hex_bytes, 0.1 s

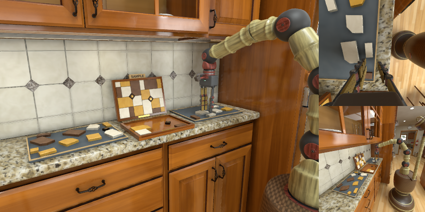R 261 283 1130, -1 100 0, 56 0 -83, 36. Base. Camera 351, 0 23 97, 100 2 0

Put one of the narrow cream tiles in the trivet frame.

88D7E583F800800800B9E800800800
